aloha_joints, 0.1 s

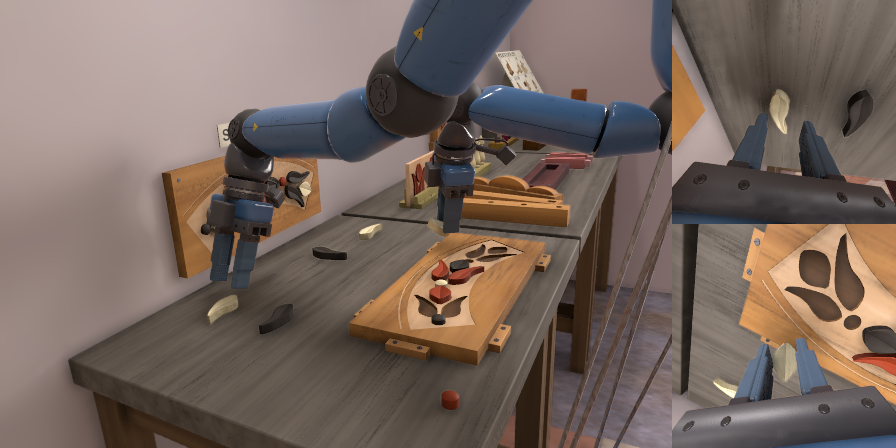R joints -11 -11 115 -12 -97 -27, 391 -203 70, 15 -17 -97, -56 80 -23, 30. L joints -17 34 52 -20 -87 101, 621 134 56, 8 33 -94, -99 14 -4, 39. Torso joints 746. Base. Camera 68 689 366, 51 -81 -30, -85 -52 -7
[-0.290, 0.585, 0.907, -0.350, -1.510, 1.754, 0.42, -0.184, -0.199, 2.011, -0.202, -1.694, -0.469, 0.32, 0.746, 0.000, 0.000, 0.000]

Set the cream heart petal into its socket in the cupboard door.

[-0.275, 0.672, 0.715, -0.360, -1.442, 1.769, 0.42, -0.222, -0.223, 2.027, -0.254, -1.735, -0.596, 0.00, 0.746, 0.000, 0.000, 0.000]
